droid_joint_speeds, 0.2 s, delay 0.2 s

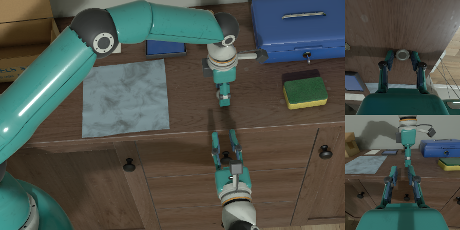R joints -22 95 46 90 64 44, 540 316 65, -9 100 0, 100 9 0, 26. L joints 28 50 64 -21 58 -13, 550 480 15, 0 0 -100, 9 -100 0, 45. Torso joints 520. Camera 494 -264 1080, -6 54 -84, 100 -3 -9

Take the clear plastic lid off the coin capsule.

[0.00, 0.00, -0.01, 0.00, 0.00, 0.00, 0.73, 0.00, 0.00, 0.00, 0.00, 0.00, 0.00, 0.73, 0.000]
